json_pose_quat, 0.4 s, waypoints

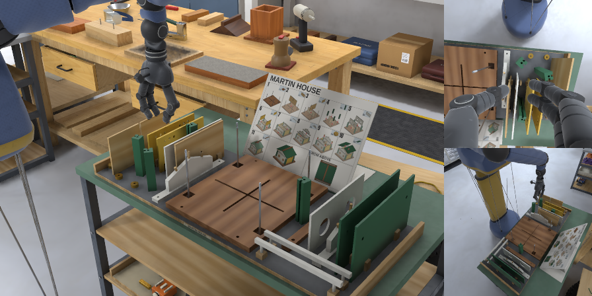R 612 -4 261, -2 3 -100, -11 99 3, 36, tips 0 -29 175, 15 30 177, -15 30 177. Base. Camera -245 -1243 968, 58 65 -49, 73 -68 -3
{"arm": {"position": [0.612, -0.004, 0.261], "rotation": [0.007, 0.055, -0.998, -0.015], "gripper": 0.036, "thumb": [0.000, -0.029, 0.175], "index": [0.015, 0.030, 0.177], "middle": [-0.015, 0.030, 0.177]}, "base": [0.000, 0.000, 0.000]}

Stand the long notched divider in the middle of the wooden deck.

{"arm": {"position": [0.633, 0.085, 0.225], "rotation": [0.004, 0.059, -0.998, -0.024], "gripper": 0.026, "thumb": [0.000, -0.027, 0.176], "index": [0.015, 0.027, 0.178], "middle": [-0.015, 0.027, 0.178]}}
